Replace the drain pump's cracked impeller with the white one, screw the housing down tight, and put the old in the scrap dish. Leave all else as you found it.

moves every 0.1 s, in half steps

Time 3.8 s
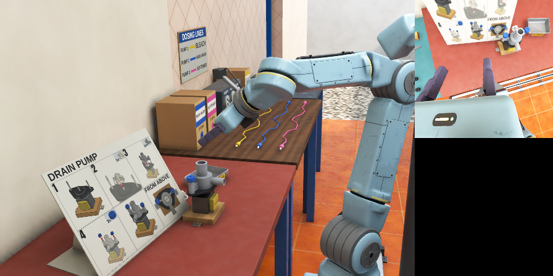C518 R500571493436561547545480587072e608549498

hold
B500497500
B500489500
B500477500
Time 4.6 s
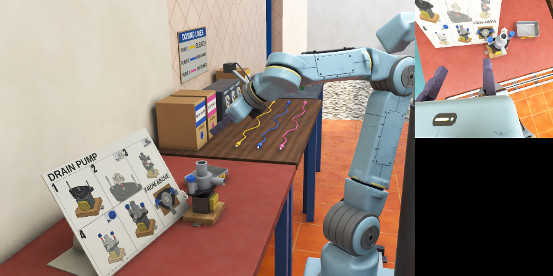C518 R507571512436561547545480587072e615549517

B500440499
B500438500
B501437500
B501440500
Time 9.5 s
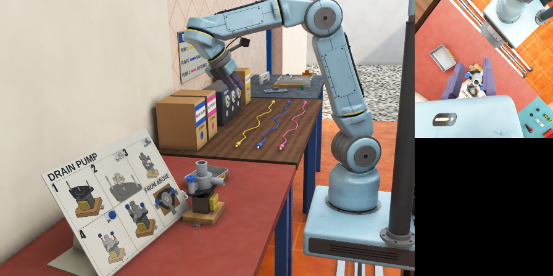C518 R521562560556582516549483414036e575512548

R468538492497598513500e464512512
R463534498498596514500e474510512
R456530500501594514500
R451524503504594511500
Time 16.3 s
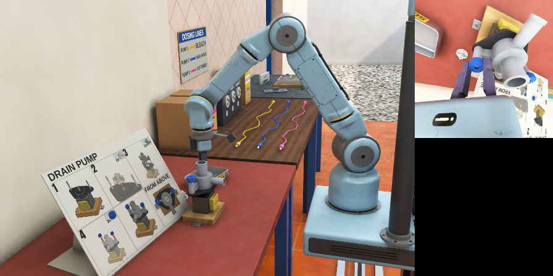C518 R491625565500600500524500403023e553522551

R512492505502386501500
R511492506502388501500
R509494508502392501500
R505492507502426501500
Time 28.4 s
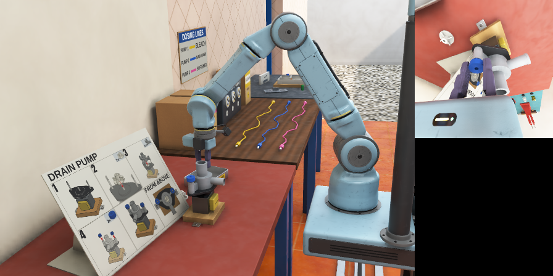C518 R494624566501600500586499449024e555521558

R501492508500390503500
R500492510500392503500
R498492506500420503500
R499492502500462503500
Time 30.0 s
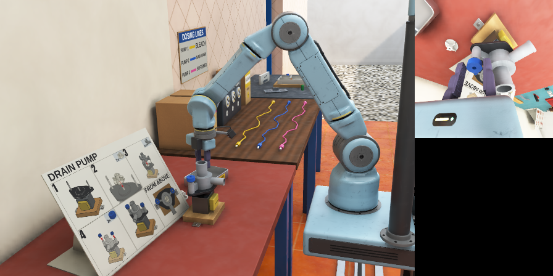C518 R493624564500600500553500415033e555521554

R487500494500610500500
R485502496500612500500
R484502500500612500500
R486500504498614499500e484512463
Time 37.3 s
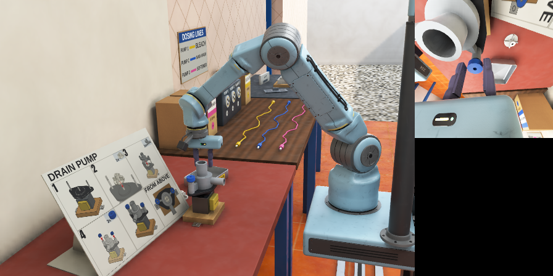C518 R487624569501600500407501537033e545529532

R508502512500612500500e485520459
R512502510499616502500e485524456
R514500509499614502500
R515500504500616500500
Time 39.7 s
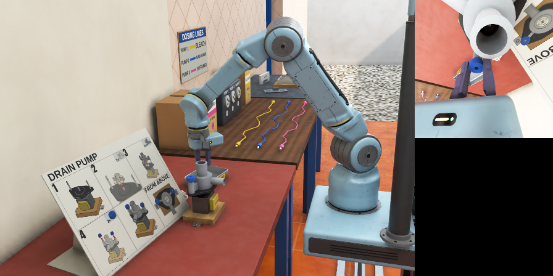C518 R488624566500600500416500445024e549525540

R506494489502384501500
R509494492502388501500
R509494495502384501500
R510494498500386500500
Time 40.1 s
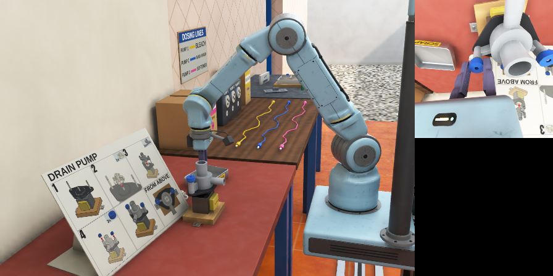C518 R490624565500600500477500403024e552522547

R511494499502386501500
R509494502502390501500
R507494504502388501500
R506494505502390501500
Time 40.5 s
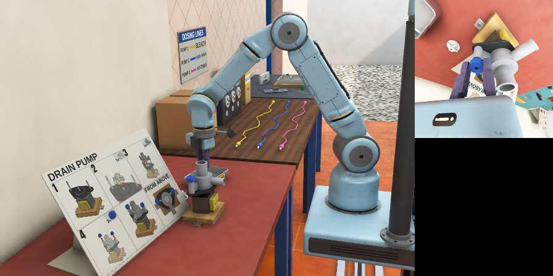C518 R493624565501600500567499426024e555521555

R505494507502390501500
R504494508502388501500
R502494510502390501500e511498522
R499498510500394500500
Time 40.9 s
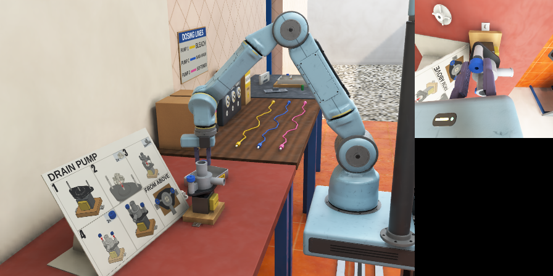C518 R494623568500600500600500501024e557520561

R499500507500418500500
R499500502499464502500
R500502500499492502500
hold
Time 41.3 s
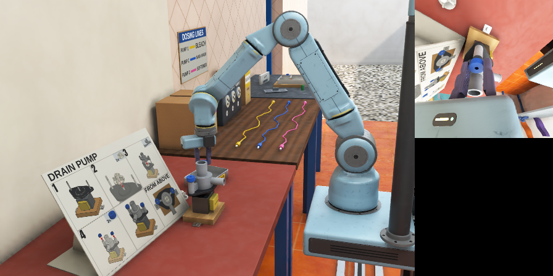C518 R494623568499600500596500528024e558520564

hold
R501468498500526500500
R507442501500552500500
R525458513500578500500
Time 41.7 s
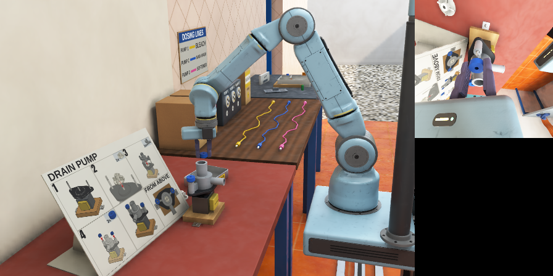C518 R495615569499600500600501500024e561518562

R540498530498600499500
R540532533498606499500
R535554527498606499500
R526570525500606500500
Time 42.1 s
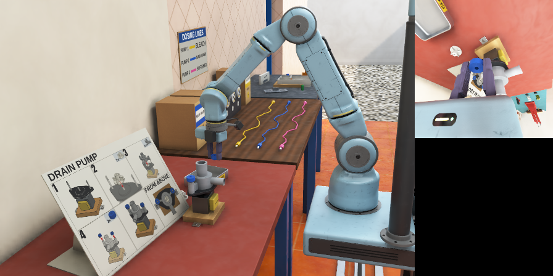C518 R503624575500600500569500427024e563517560

R522574524500608500500
R518576523500608500500e449524489
R515578523500610500500e441532487
R511582522500612500500
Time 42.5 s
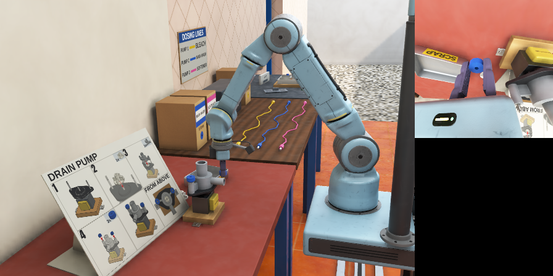C518 R507641580500600500492500400024e552523559

R507582519500608500500
R503574515500596500500
R500562510500576500500
R499546504500544500500
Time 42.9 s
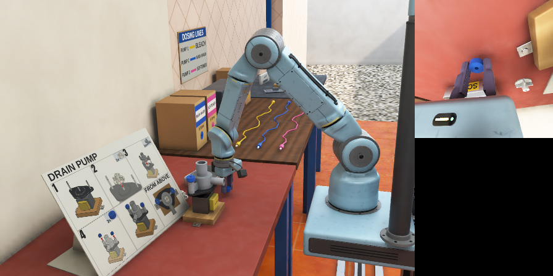C518 R508656583500600500432500426024e539532558

R499530502500514500500
R500516500500502500500
hold
hold
R500502500500500500512
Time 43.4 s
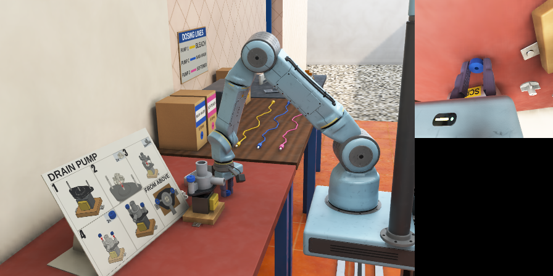C518 R508659583500600501430501429024e536535559

R500500500
R498500496
R495498493
hold
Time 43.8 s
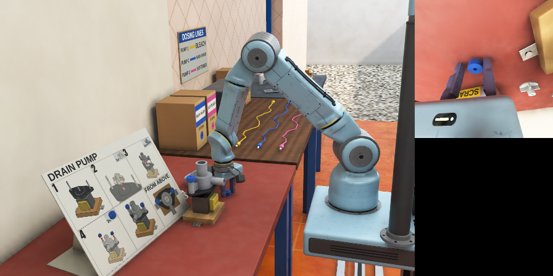C518 R507659583500600501430501429036e536535558

hold
hold
hold
R500470500500508500500
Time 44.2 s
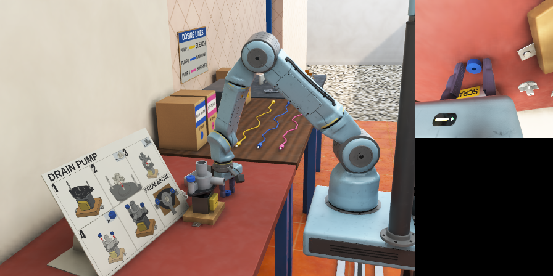C518 R507658583500600500429501429036e536535558

R500438500499522502500
R498414496499552502500
R498406493498580499500
R500404484498590499500
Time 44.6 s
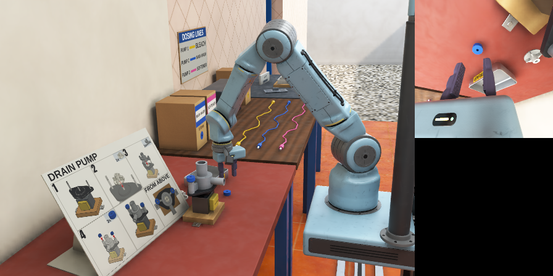C518 R507641582500600500409500460036e546527548

R502402478498592499500
R502404473498594499500
R498406467500596500500e551480438
R494412461500596500500e547486437
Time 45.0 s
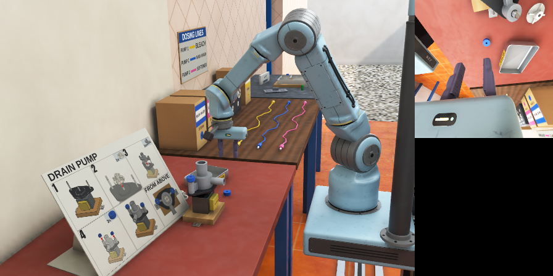C518 R507617575500600500408500538036e558520535

R489418454498594499500e539494441
R479426447498594499500e526504438
R470434439500594500500e510514428
R458456434500592500500
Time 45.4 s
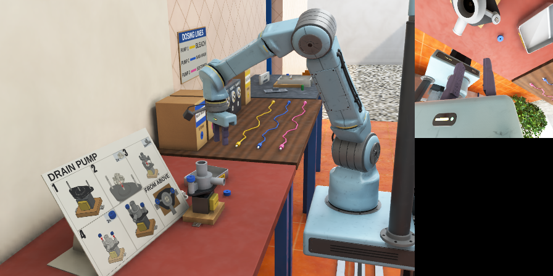C518 R502602563500600500456500590036e564521521

R447478430500594500500
R438508430500596500500
R437532438500594500500
R443558450500594500500
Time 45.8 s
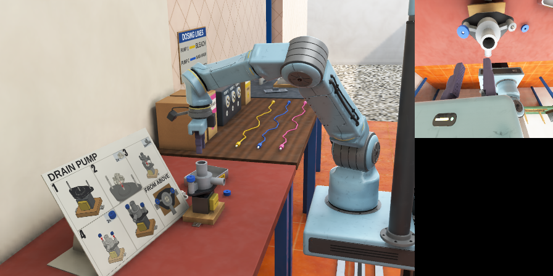C518 R489605549500600500526500597036e554535502

R454576462500588500500
R472578474499576502500
R487570487499556502500
R497558495500532500500
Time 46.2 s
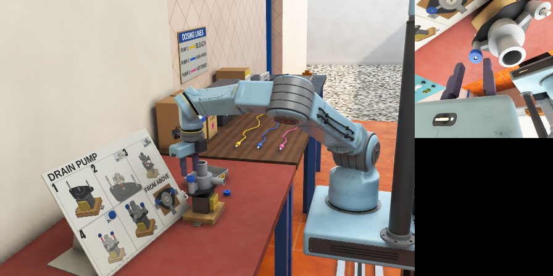C518 R484620544500600500570500571036e543555490

R498546499500510500500
R502526501
hold
hold
hold
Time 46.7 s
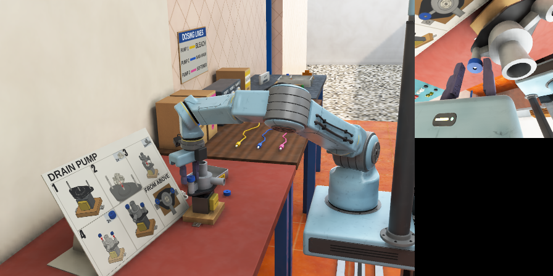C518 R484625544500600500572500570036e541559488

R497500497500500500464
R495500496
R497500497
R498500499500492500500
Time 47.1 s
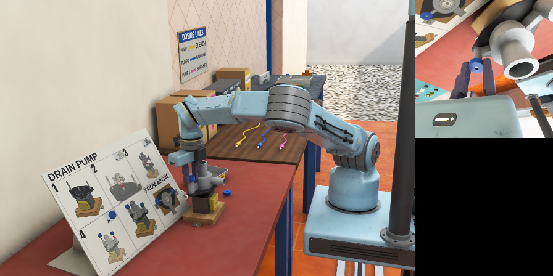C518 R484625543500600500571500570024e541560488

R493500502500450500500
R491500505500408500500
R488500505500386500500
R486498501500384500500
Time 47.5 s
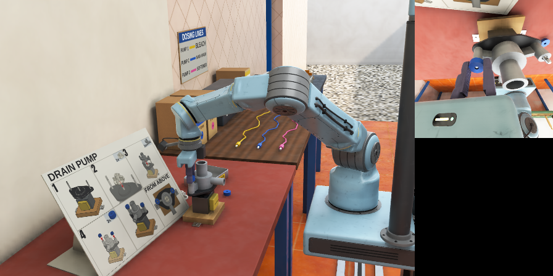C518 R482625544500600500521500598023e543551495

R486498498500384500500
R485498496500386500500
R488496493500386500500
R489496491500386500500
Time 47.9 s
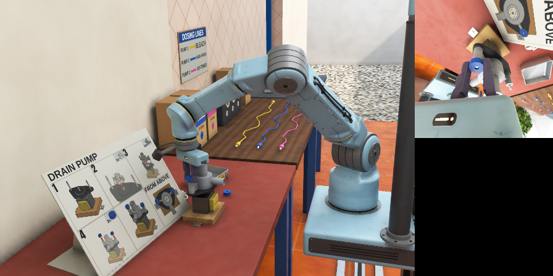C518 R480625544501600500438500578023e544540507

R491494490499384502500e509468546
R493494486499384502500
R496494486500384500500
R499492486500384500500
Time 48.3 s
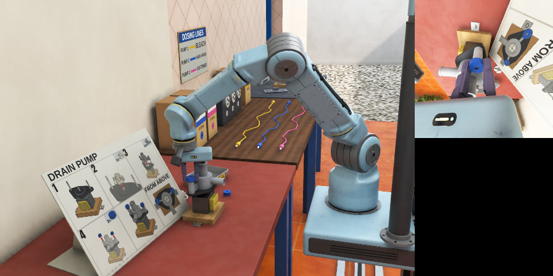C518 R479625542501600500400501500023e545534517

R502492486500384500500
R503492487500384500500
R507492488500384500500
R509492489502382501500
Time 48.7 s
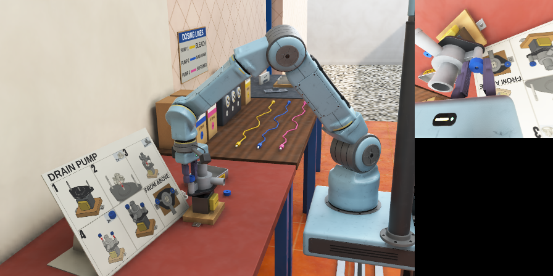C518 R480625539501600500436501423023e547529527

R511492493502382501500e513482534
R512492495500384500500e512484533
R513492497500386500500e512484536
R513492500502384501500
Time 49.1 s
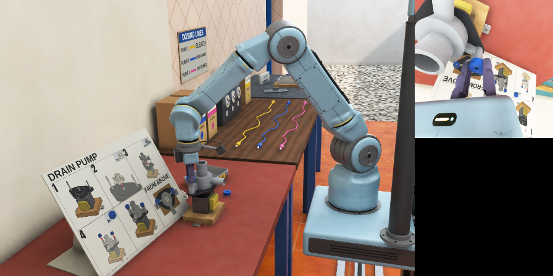C518 R482625539500600500531500405023e548526535

R512492505502386501500
R511492506502386501500
R508492509502388501500
R505492509502392501500
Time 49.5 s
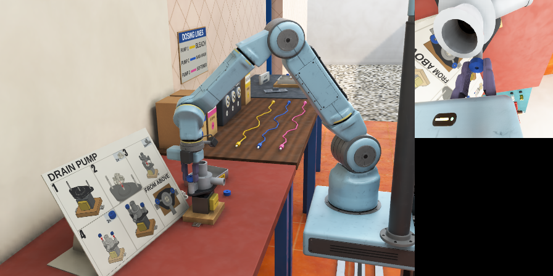C518 R484625540501600500593499463023e549524544

R502492507502432501500
R500492503502478501500
hold
hold
R503496500500500503510
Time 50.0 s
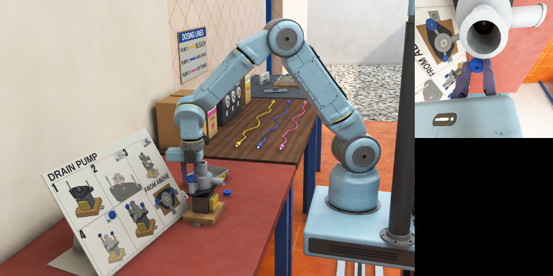C518 R484625541501600500598499481023e549524547

R507498498500508503500
R505498494500546500500
R496502489500588500500e499504463
R492504488500608500500e496506455
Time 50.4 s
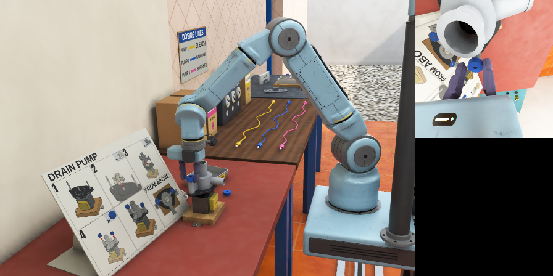C518 R484624539500600500586500448033e550524543

R492502488498610499500e495508459
R488500493498614499500
R485500496500614500500
R486500498500614500500
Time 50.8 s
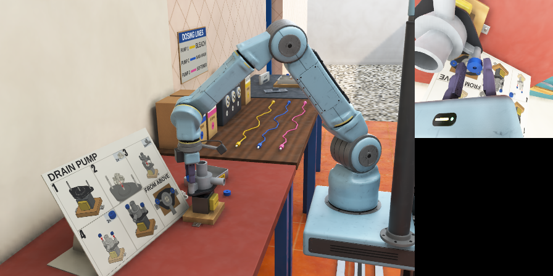C518 R482624538500600500527500404033e549526534

R484502500498612499500
R486502504498612499500
R488500508500610500500
R490498509500614500500e490520455
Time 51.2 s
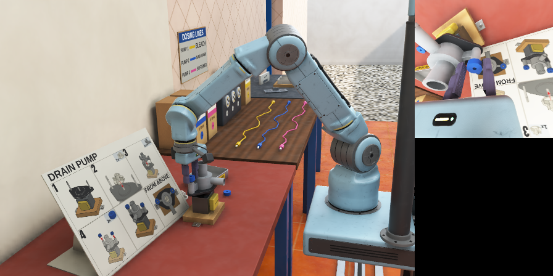C518 R479624538500600500436500424033e547529526

R491500511498614499500e489524454
R494502513498612499500
R497502516500616500500
R501500514500614500500
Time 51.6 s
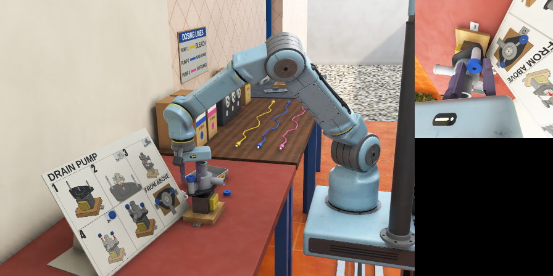C518 R478625541500600500400500502033e545534517

R504500514500612500500
R507500514498614499500
R509502510497612500500e493534452
R512502510500614500500
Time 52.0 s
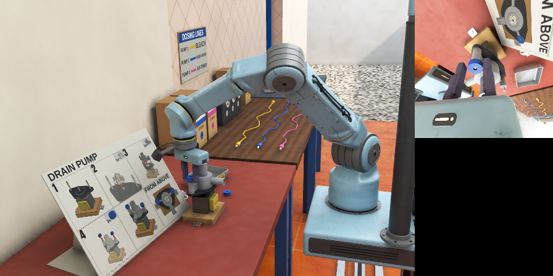C518 R479625544500600499437501578033e543541507

R515500507500612500500
R515500504500612500500
R516500500500608500500
R510502498500568500500
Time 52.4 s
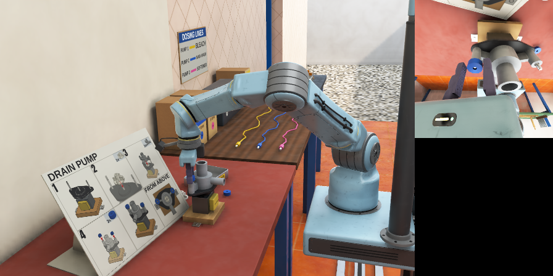C518 R482624545500600500518500598033e543550496

R503500500500524500500
hold
hold
R498500496500498500467
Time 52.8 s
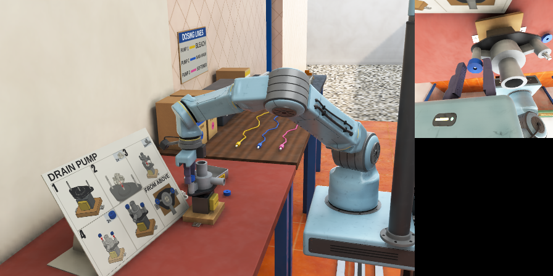C518 R483624545500600500528500596033e542551495

R498500493500490500500
R494500495500450500500
R491500498500408500500
R487500497500388500500
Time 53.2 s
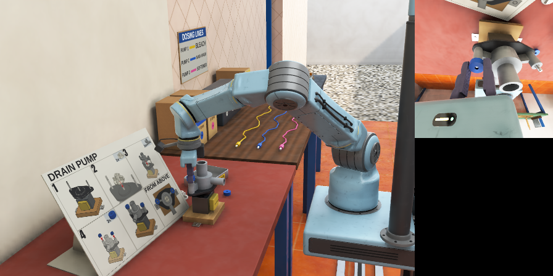C518 R481624544500600500493500600023e543547499

R488500495500382500500
R488498493500382500500
R489498491500386500500e506468546
R492496488500384500500e505470544
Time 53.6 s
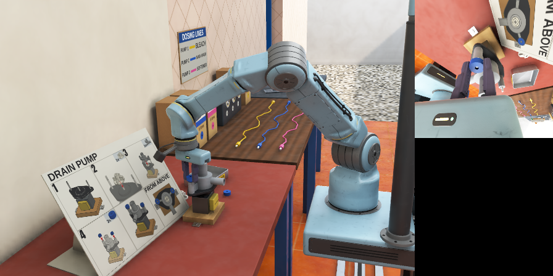C518 R479624543500600500424500565023e545538510

R495496488500386500500e507470545
R497496487500384500500e510472545
R500494487500386500500e511476543
R503494487502382501500e511476543
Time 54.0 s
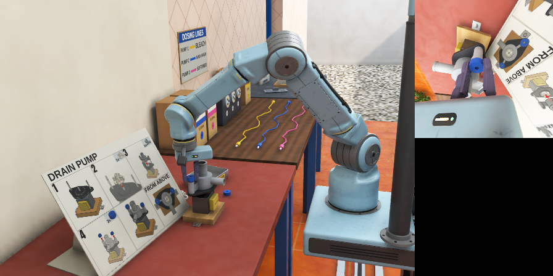C518 R479625541501600500404501472023e546532520

R505494488502384501500e510476542
R506494489500386500500e511478540
R509492492500384500500e512482539
R511492493500382500500
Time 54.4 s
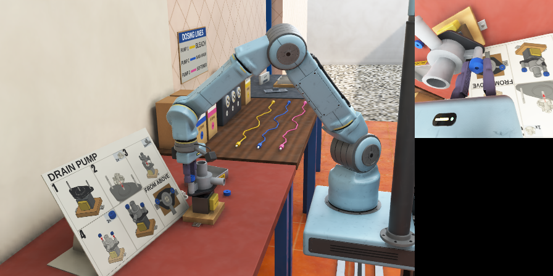C518 R480624539500600500451500413023e548528529

R511492496502386501500
R511492499502384501500
R512492502502384501500
R509492505500386500500
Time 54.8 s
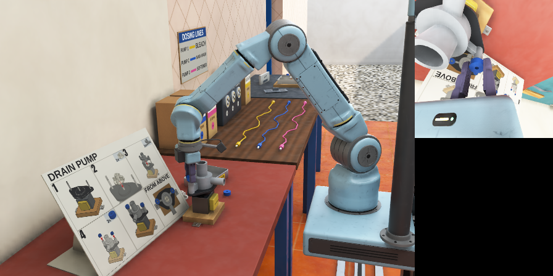C518 R483624539500600500538500407023e549525538

R508492506502390501500
R506492508502390501500
R505492509502390501500e506492531
R502492510500392503500e504494529
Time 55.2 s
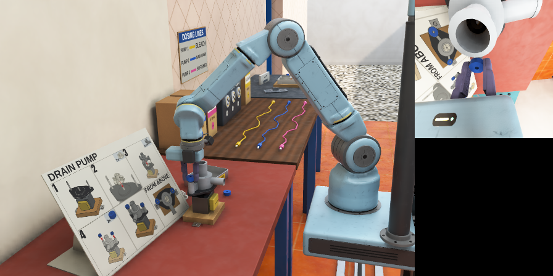C518 R484624541501600500597500478023e550524546

R500492510500392503500e503498531
R499492507502424501500
R499492504500468500500
hold
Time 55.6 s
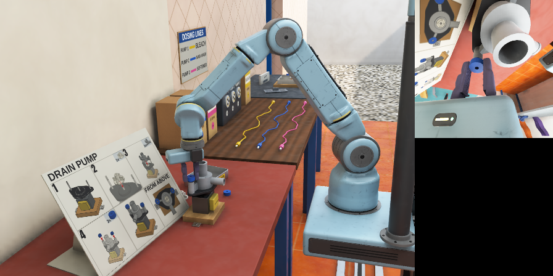C518 R484624542500600500595499532023e549524550

R500492500
R500494500499500502510
R502496501
R504498501500502500500
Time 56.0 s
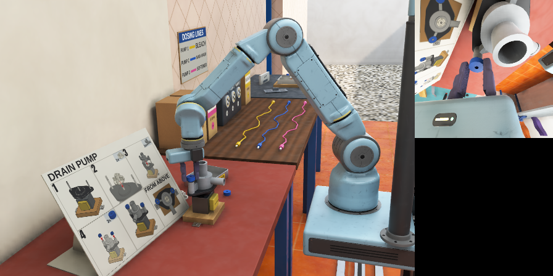C518 R484624542500600500594500533032e550524551

R505504497500534500500
R505504491500578500500
R502502486500602500500
R499502486498606499500
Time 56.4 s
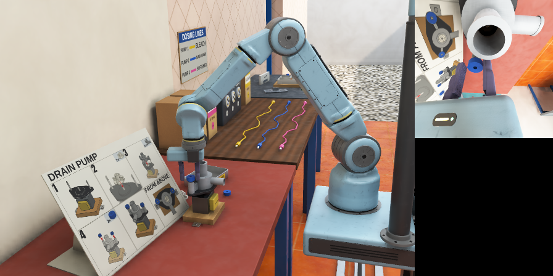C518 R485624541500600500599500484033e550524546

R496500486498610499500
R492500488500612500500
R488500490500612500500e495508456
R485500493500614500500e493510455
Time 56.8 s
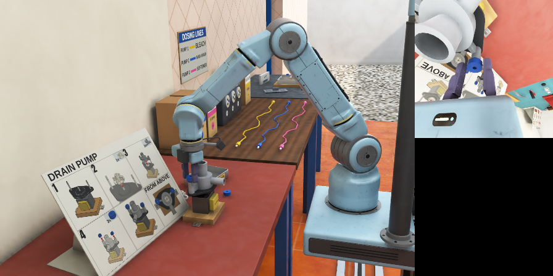C518 R483624538500600500552500415033e549525538

R487500494500612500500e492512460
R486502498498614499500e491514461
R485502503498614499500e491516461
R486500504500612500500e491516461
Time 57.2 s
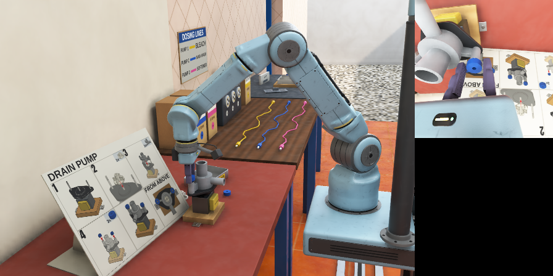C518 R481624537500600500480500402033e548528529

R488500508500614500500e491518461
R491500511498612499500
R491500514498612499500
R494500513500614500500
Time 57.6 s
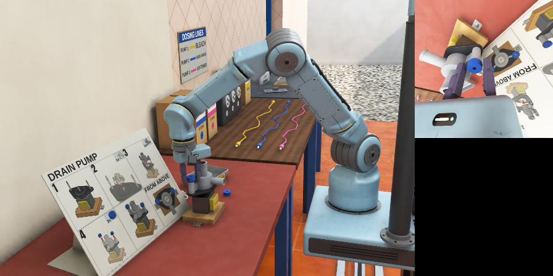C518 R478624540500600500407500463033e546532521

R498500514500612500500
R503502515500614500500e493526455
R506502515500612500500e493530452
R507500511500612500500e494530454
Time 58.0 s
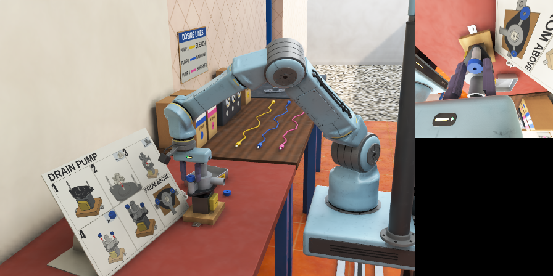C518 R478624543500600500411500547033e544538511

R509500510499614502500e494532454
R512500510499614502500e494536451
R513502506498612499500
R514502502498614499500
